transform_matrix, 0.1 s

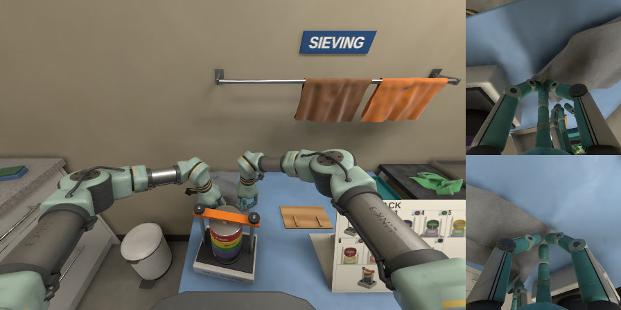R 589 -55 845, 0 1 -100, -97 -22 0, 10, tips 0 -13 146, 11 6 147, -11 7 147. L 559 66 856, 5 -26 -96, 96 28 -2, 0, tips 0 10 146, 5 -3 145, -5 -3 144. Base. Head 0 36. Camera 116 1 1467, 81 0 -59, 0 -100 0
right matrix: 0.224 -0.975 -0.002 0.589 -0.975 -0.224 0.006 -0.055 -0.006 0.001 -1.000 0.845; gripper: 0.010; thumb: 0.000 -0.013 0.146; index: 0.011 0.006 0.147; middle: -0.011 0.007 0.147
left matrix: -0.279 0.959 0.054 0.559 0.924 0.283 -0.257 0.066 -0.262 -0.022 -0.965 0.856; gripper: 0.000; thumb: 0.000 0.010 0.146; index: 0.005 -0.003 0.145; middle: -0.005 -0.003 0.144
base: 0.000 0.000 0.000
head: 0.001 0.627

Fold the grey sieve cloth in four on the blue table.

right matrix: 0.223 -0.975 -0.001 0.588 -0.975 -0.223 0.006 -0.056 -0.006 0.000 -1.000 0.844; gripper: 0.018; thumb: 0.000 -0.017 0.146; index: 0.015 0.009 0.147; middle: -0.015 0.009 0.147
left thumb: 0.000 -0.001 0.140; index: -0.008 0.004 0.136; middle: 0.007 0.004 0.137
head: 0.001 0.625
